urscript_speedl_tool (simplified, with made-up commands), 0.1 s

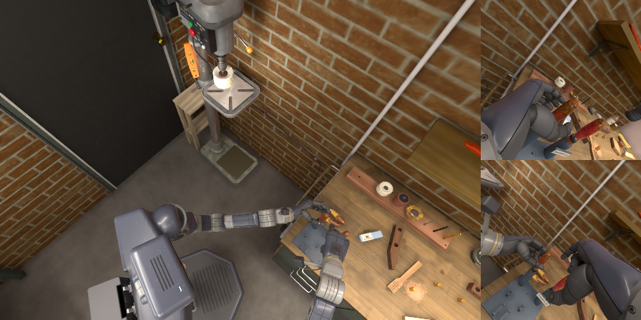R 302 1027 179, 13 94 32, 38 -34 86, 47, tips 15 4 124, 15 89 125, 6 43 74, -10 40 66, -22 39 60. L 329 1116 276, 88 14 -46, -46 0 -89, 40, tips 15 -19 124, 21 -74 125, 4 -75 126, -12 -74 122, -28 -77 109. Base. Camera 1295, -1 90 43, 100 1 0

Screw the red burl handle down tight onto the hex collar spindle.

right: speedl(in_tool([0.000, 0.000, 0.000, 0.00, 0.00, 0.00]), a=5)
right: rq_move(129)
right: set_thumb([0.000, 0.000, 0.000])
right: set_index([0.000, 0.000, 0.000])
right: set_middle([0.000, 0.000, 0.000])
right: set_ring([0.000, 0.000, 0.000])
right: set_little([0.000, 0.000, 0.000])
left: speedl(in_tool([-0.005, -0.002, 0.005, 0.09, 0.00, -0.02]), a=5)
left: rq_move(148)
left: set_thumb([0.000, 0.000, 0.000])
left: set_index([0.000, 0.000, 0.000])
left: set_middle([0.000, 0.000, 0.000])
left: set_ring([0.000, 0.000, 0.000])
left: set_little([0.000, 0.000, 0.000])
set_base([0.000, 0.000, 0.00])
